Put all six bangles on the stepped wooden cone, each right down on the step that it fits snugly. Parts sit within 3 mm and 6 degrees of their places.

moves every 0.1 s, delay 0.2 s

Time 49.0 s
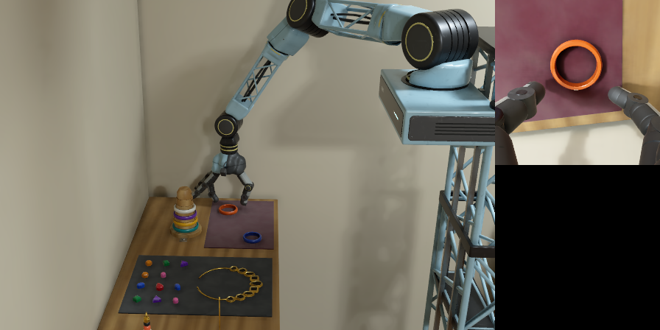C522 R486756781500600500403500524078t500448676i530622659m500549678r470624657e548592757

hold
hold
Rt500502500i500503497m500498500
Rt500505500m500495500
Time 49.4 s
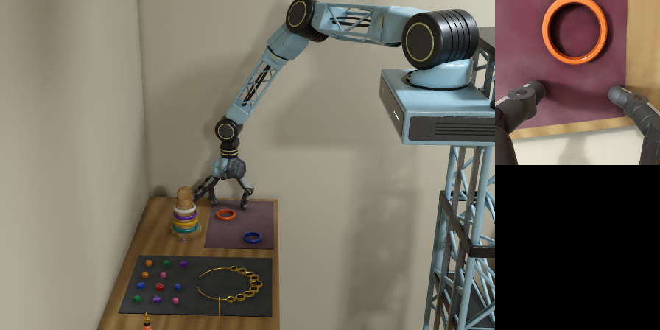C522 R486758781499600500403499524078t500448676i530622659m500549678r470624657e547594756

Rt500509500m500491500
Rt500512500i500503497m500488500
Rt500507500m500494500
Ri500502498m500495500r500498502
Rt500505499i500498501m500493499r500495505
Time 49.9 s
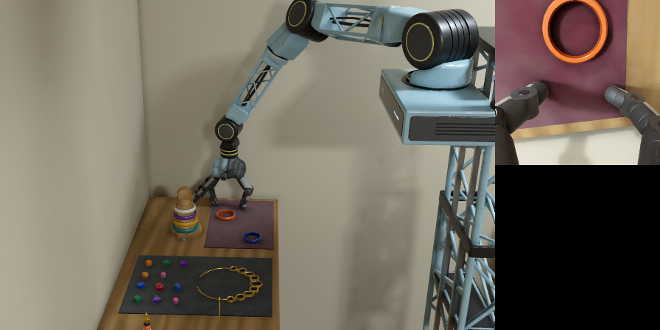C522 R486758781500600500403499524064t500454676i530621660m500541678r470624657e547594756

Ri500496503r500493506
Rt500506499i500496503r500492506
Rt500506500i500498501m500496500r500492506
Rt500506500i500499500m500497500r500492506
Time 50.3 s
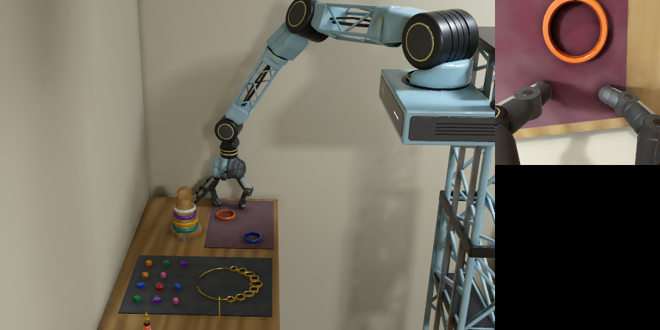C522 R486758781500600500403500524055t500457675i530614666m500535677r470619662e547594756

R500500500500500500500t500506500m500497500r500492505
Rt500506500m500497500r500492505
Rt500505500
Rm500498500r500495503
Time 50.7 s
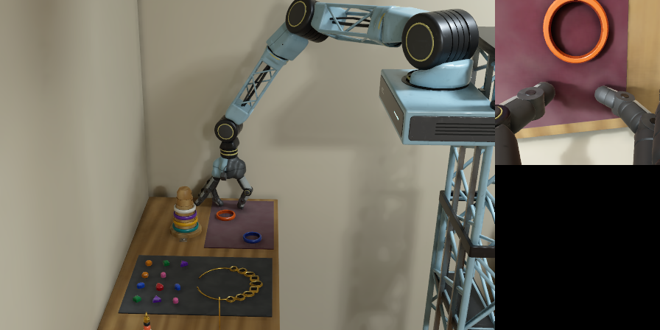C522 R486758781500600500403500524046t500462675i530607671m500531677r470609669e547594756

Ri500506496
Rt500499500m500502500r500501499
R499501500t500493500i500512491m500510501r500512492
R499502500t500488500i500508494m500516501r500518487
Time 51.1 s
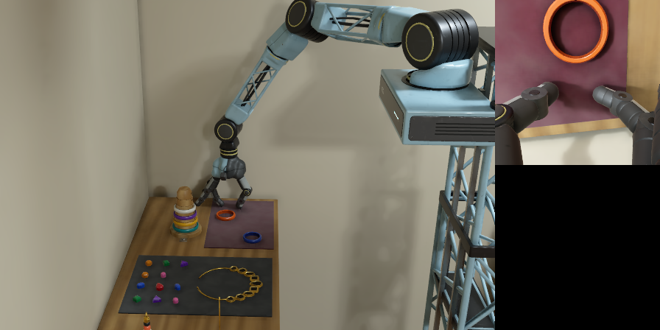C522 R486758781500600500403500524041t500465675i530608670m500529677r470604672e547594756

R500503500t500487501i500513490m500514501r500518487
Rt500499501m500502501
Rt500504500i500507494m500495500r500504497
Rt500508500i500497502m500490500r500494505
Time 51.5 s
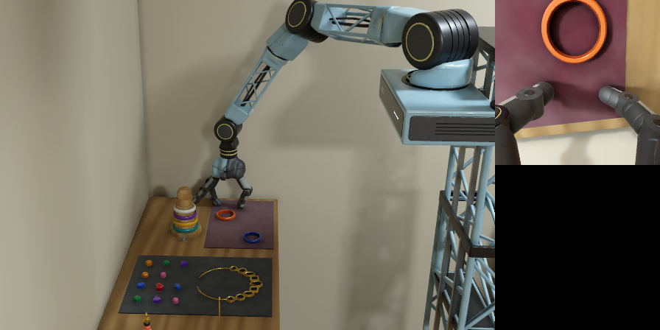C522 R485758781500600500403500524060t500456675i530619662m500540677r470622659e547594756

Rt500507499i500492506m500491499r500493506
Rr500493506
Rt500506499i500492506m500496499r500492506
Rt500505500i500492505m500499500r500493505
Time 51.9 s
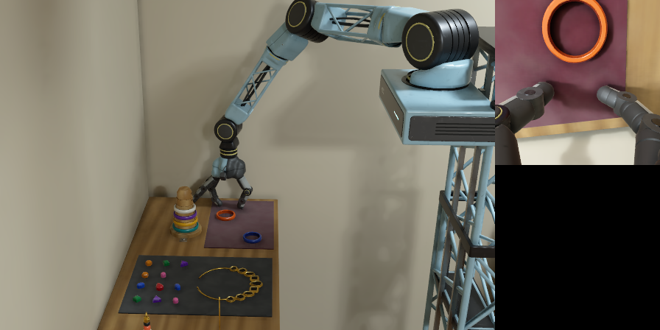C522 R486758781500600500403500524049t500460676i530618663m500532677r470619662e547594756

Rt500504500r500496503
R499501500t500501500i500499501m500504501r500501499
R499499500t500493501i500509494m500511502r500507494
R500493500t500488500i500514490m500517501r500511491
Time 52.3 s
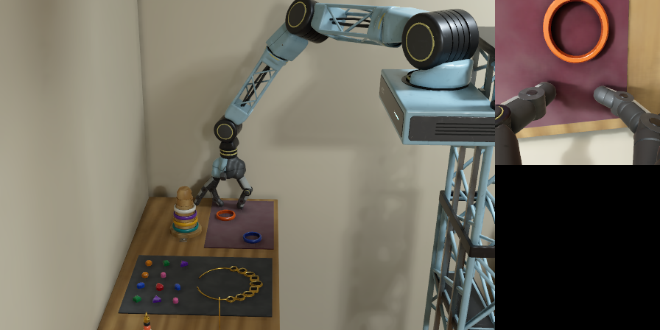C522 R486758781501600500403501524046t500462675i530609668m500531677r470613667e547594756

R501485500t500487501i500512490m500517501r500510492
R500471500t500491500
R500460500i500504497m500505500
R500468500r500501499
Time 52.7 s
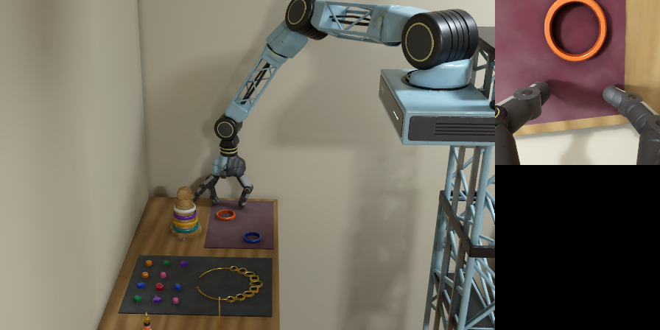C522 R486754781500600500403500524072t500452676i530622659m500547678r470623658e547587756

hold
hold
R499501500
R500499499
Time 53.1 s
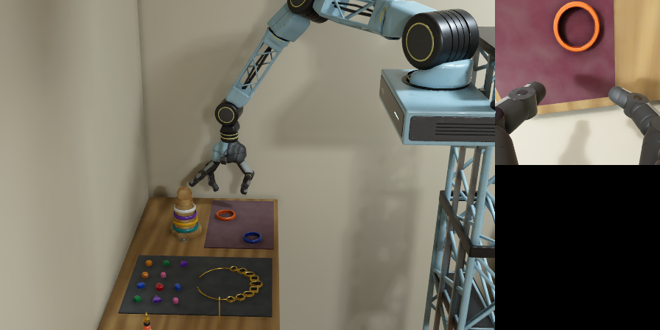C522 R486744781500600500403500524078t500449676i530625657m500550678r470624657e548580757

R499497494500503500500
R498495487499506500500
R497495481499510500500e494492496
R497498478499512500500e493491494
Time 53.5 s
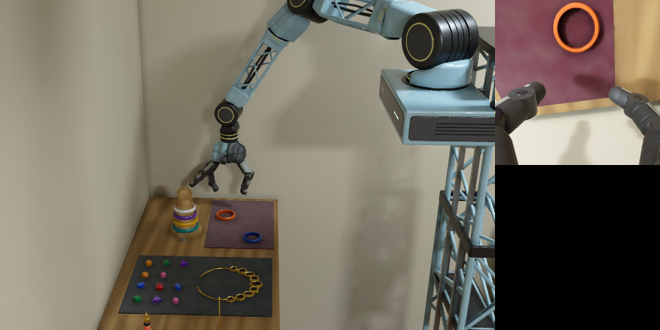C522 R485743780500600500404500527078t500449676i530625657m500550678r470624657e547578756

R497501477499513500500e488493491
R496503478499513501500e485496490
R497504479499511500500
R497503481500509500500
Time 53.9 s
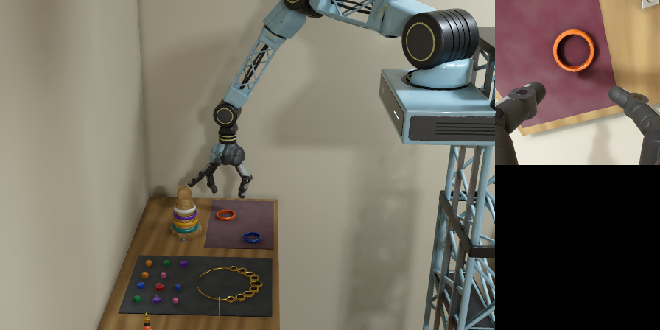C522 R484742771499600499410500544078t500449676i530625657m500550678r470624657e542575753

R499502488500505500500
hold
hold
hold
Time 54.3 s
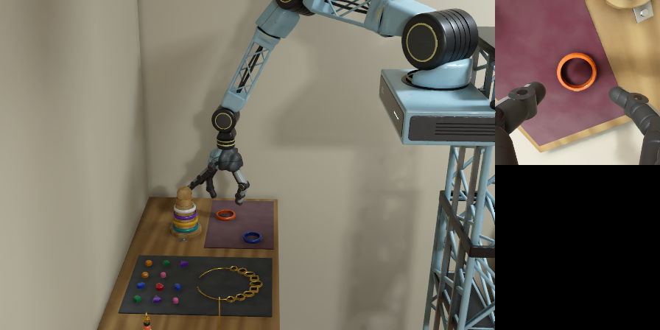C522 R483744764499600499415500553078t500449676i530625657m500550678r470624657e538573749

hold
R500512499
R500524500501500499500
R500529500
